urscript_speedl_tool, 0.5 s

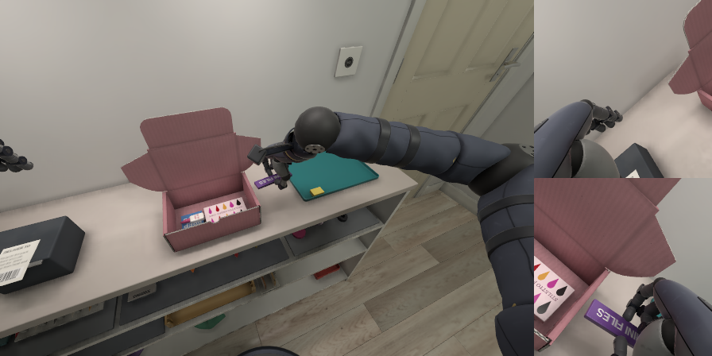R 19 360 378, 1 100 0, -47 0 88, 10, tips 18 30 106, 18 64 108, 6 45 62, -10 42 56, -22 41 51. L -392 208 202, 0 100 0, 25 0 -97, 96, tips 15 12 123, 21 -106 124, 4 -106 125, -13 -107 122, -28 -104 102. Base. Head -5 43. Camera 1273, 0 68 73, 100 0 0

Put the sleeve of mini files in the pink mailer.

speedl(in_tool([0.220, 0.045, 0.002, 0.01, 0.00, 0.20]), a=5) # right
rq_move(255) # right
set_thumb([0.000, 0.000, 0.000]) # right
set_index([0.000, 0.000, 0.000]) # right
set_middle([0.000, 0.000, 0.000]) # right
set_ring([0.000, 0.000, 0.000]) # right
set_little([0.000, 0.000, 0.000]) # right
speedl(in_tool([0.000, 0.000, 0.000, 0.00, 0.00, 0.00]), a=5) # left
rq_move(0) # left
set_thumb([0.000, 0.000, 0.000]) # left
set_index([0.000, 0.000, 0.000]) # left
set_middle([0.000, 0.000, 0.000]) # left
set_ring([0.000, 0.000, 0.000]) # left
set_little([0.000, 0.000, 0.000]) # left
set_base([0.000, 0.000, 0.000])
set_head([0.00, 0.00])
